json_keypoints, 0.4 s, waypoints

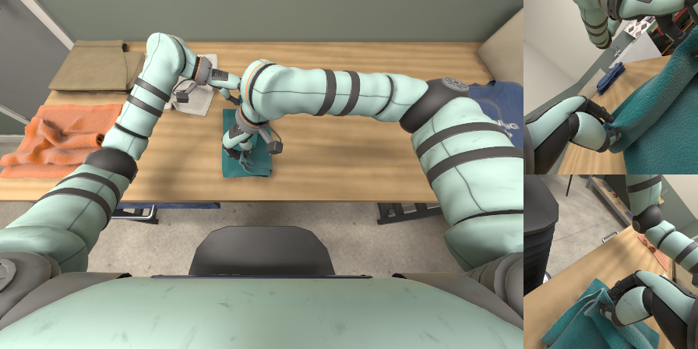R 372 46 884, 0 -21 -98, -1 98 -21, 2, tips 14 35 103, 18 49 105, 5 49 104. L 543 59 884, 0 -33 -94, -1 94 -33, 0, tips 15 -37 102, 18 -49 105, 2 -45 103. Base. Head 0 57. Camera 157 1 1287, 37 0 -93, 0 -100 0
{"right": {"points": [371.8, 71.8, 1001.0, 371.9, 35.8, 886.0, 371.7, 57.1, 881.4], "thumb": [14.2, 34.7, 103.1], "index": [18.3, 49.1, 104.5], "middle": [4.7, 49.1, 104.0]}, "left": {"points": [543.0, 98.6, 996.8, 542.9, 68.3, 880.3, 543.1, 49.4, 886.9], "thumb": [14.9, -36.7, 102.3], "index": [18.0, -48.9, 105.0], "middle": [2.0, -45.3, 103.1]}, "base": [0.0, 0.0, 0.000], "head": [0.000, 1.000]}

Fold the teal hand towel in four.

{"right": {"points": [370.2, 99.1, 977.6, 369.9, 57.2, 864.7, 369.7, 76.5, 859.3], "thumb": [18.2, 68.1, 81.7], "index": [16.1, 25.7, 92.4], "middle": [4.3, 38.3, 98.9]}, "left": {"points": [542.1, 127.3, 970.8, 541.9, 88.2, 857.0, 542.1, 69.9, 865.0], "thumb": [18.6, -68.5, 81.3], "index": [16.1, -23.1, 91.1], "middle": [3.7, -36.8, 98.3]}, "base": [0.2, -0.1, 0.000], "head": [-0.002, 0.999]}
